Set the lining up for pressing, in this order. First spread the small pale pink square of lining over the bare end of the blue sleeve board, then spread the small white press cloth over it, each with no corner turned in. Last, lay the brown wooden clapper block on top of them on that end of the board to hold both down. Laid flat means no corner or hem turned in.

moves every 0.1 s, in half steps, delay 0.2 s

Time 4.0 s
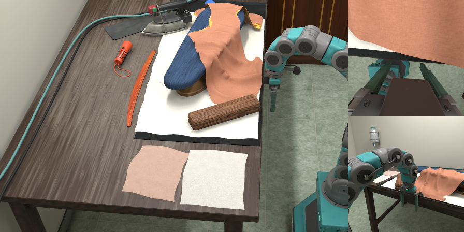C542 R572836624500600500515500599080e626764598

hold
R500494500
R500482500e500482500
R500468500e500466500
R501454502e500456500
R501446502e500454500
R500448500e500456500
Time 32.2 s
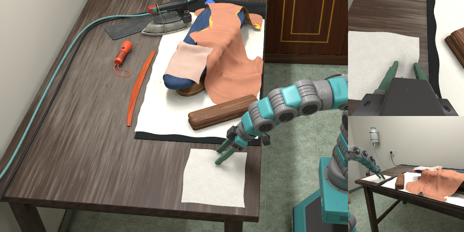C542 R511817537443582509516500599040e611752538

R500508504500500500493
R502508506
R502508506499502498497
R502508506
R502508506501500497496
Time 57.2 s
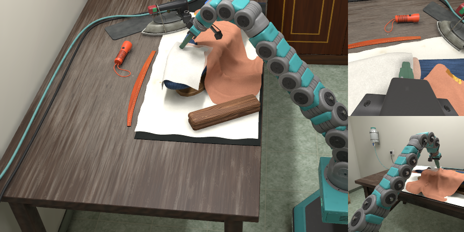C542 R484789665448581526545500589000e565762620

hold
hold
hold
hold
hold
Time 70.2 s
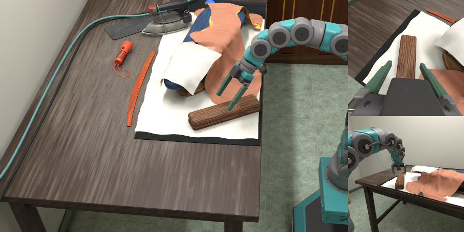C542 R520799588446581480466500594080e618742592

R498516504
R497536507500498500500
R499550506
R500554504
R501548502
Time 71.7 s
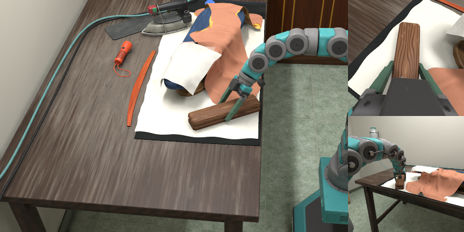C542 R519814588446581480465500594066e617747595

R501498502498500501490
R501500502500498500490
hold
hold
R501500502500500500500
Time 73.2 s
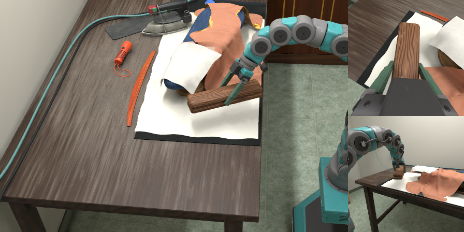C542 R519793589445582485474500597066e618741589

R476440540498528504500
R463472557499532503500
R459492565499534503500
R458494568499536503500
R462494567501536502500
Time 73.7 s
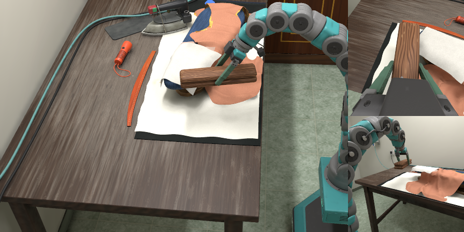C542 R513778599443582499499500600066e611737585

R461498565501536502500
R462494567500536504500
R462494567499534503500
R461496565501534502500
R464498566501536502500
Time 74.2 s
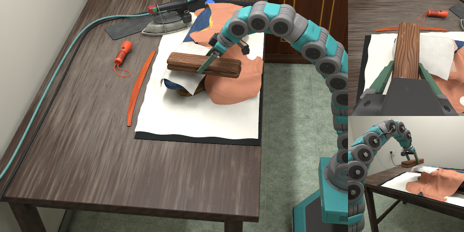C542 R501778617445582519533500594066e596740586

R463496564501534502500
R465496563501532502500
R466506558501530502500
R472518549501526502500e438542521
R483530533501516502500e478514500
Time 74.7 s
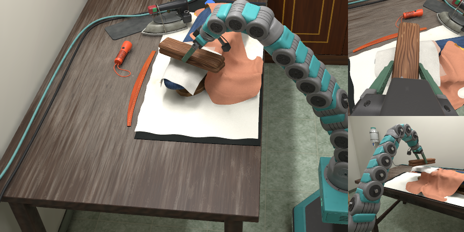C542 R491778634455582535562500579066e575749594

R497534509501506502500e514490481
R506528498
R507520496
R503510498
hold
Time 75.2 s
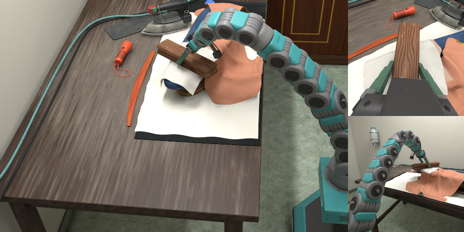C542 R487787640458581540570500572066e569752594

hold
hold
R503496501500500500500
hold
hold
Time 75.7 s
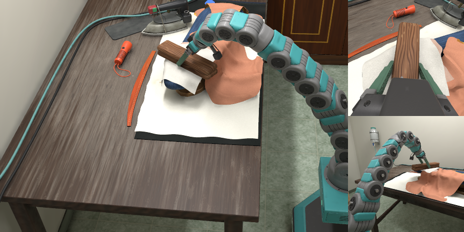C542 R487787640458581541570500572066e570752593

hold
R503496501
hold
hold
hold
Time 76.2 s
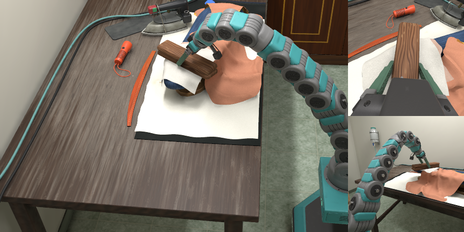C542 R487787640459581541570500572066e570752594

hold
R503498501500500500514
hold
hold
hold
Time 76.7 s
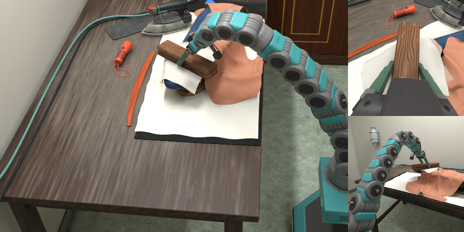C542 R487787640459581541570500572066e570752594

hold
hold
hold
hold
R505494497
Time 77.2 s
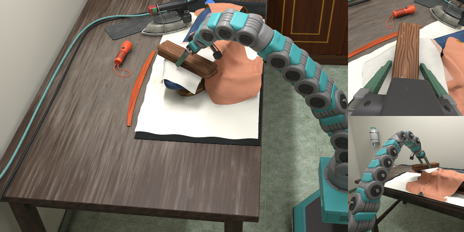C542 R487787640459581541570500572080e570752594

R511482488498500501500
R519468481
R525456476
R532446472501496502500
R538440466502490503500
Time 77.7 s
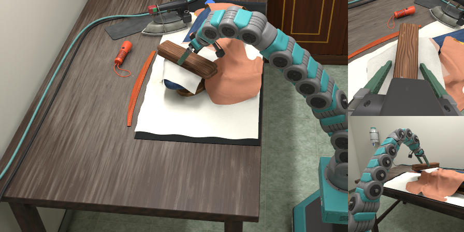C542 R490782637458581540570500572080e571751592

R540436459502486503500
R540442459504484502500
R534450464504486502500
R528460473502490503500
R515480486501494502500
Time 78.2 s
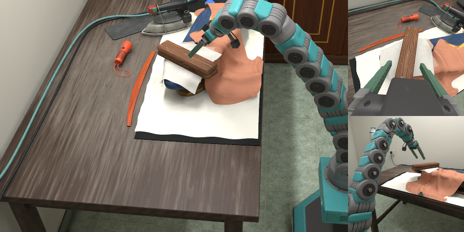C542 R501765626451579537560500580080e584742586

R507492496
hold
hold
hold
hold
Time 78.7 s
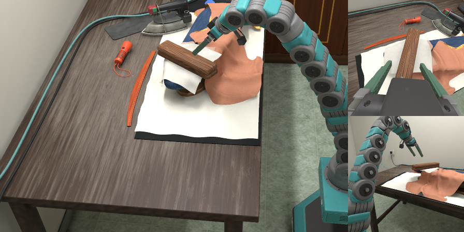C542 R503763624449578536558500581080e586741585

hold
hold
hold
hold
hold
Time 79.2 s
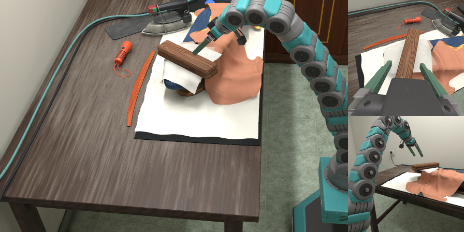C542 R503763624449578536558500581080e586741585

hold
hold
hold
hold
hold
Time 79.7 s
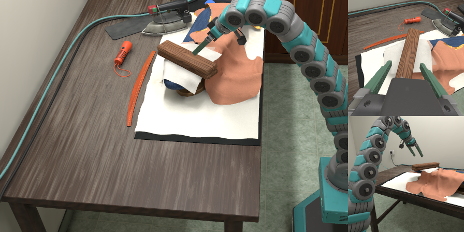C542 R503763624449578536558500581080e586741585

hold
hold
hold
hold
hold
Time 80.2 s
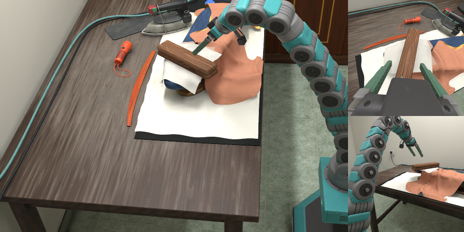C542 R503763624449578536558500581080e586741585

done
